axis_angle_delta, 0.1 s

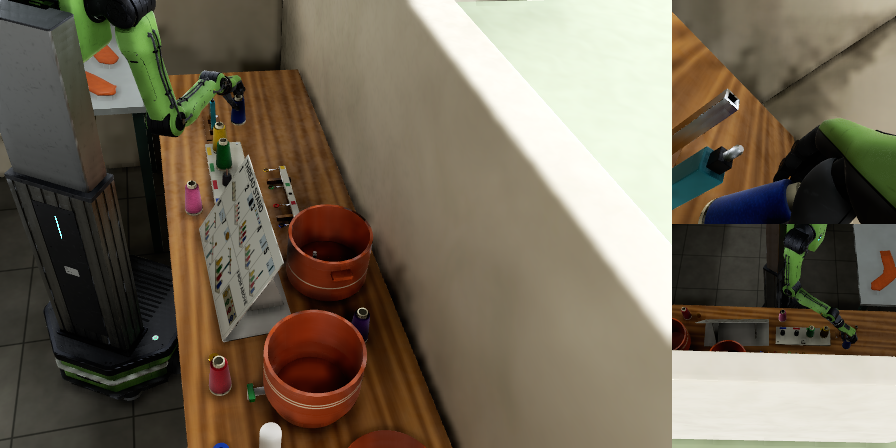R 539 -239 122, 31 -29 -90, 94 25 24, 36, tips 15 19 125, 23 70 125, 7 71 125, -10 40 60. Camera -1165 -1005 1316, 71 15 -69, 29 -95 9

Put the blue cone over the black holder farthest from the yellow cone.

position: -4.4 -1.3 1.8; rotation: 0.32 -0.91 -0.26 2.8; gripper: 2.1; thumb: 0.1 1.6 -0.3; index: -0.1 -0.7 -0.1; middle: -0.1 -0.7 -0.2; ring: 0.0 0.0 -0.2
